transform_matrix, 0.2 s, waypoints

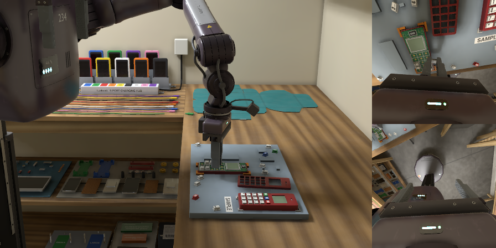R 230 -105 401, 0 0 -100, 0 -100 0, 110. L 453 195 55, 0 -1 -100, -1 -100 1, 12. Base. Camera 697 -893 530, -27 91 -32, 96 29 0
right matrix: 1.000 0.001 -0.002 0.230 0.001 -1.000 -0.002 -0.105 -0.002 0.002 -1.000 0.401; gripper: 0.110
left matrix: 1.000 -0.010 0.002 0.453 -0.010 -1.000 -0.006 0.195 0.002 0.006 -1.000 0.055; gripper: 0.012
base: 0.000 0.000 0.000

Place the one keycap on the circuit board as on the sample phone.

right matrix: 1.000 0.000 -0.002 0.230 0.000 -1.000 -0.001 -0.105 -0.002 0.001 -1.000 0.401
left matrix: 0.980 0.201 -0.002 0.446 0.201 -0.980 0.002 0.236 -0.001 -0.003 -1.000 0.054; gripper: 0.009
